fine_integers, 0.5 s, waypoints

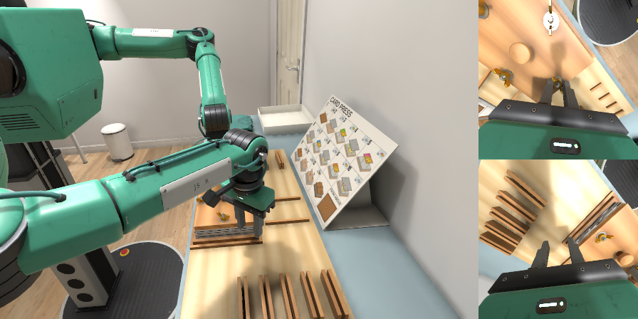R 589 -311 923, 0 0 -100, -76 65 0, 38. L 523 -65 897, 0 0 -100, -59 81 0, 20. Base. Camera 575 -731 1360, 0 86 -51, 100 -5 -7
58881,-31133,92344,-13216,28464,5,3769,52317,-6486,89681,9758,-29842,25,2003,0,0,0

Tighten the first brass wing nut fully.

58842,-31146,92366,-13213,28463,3,3769,52260,-6517,89737,9364,-29961,6,3803,-16,-9,-1
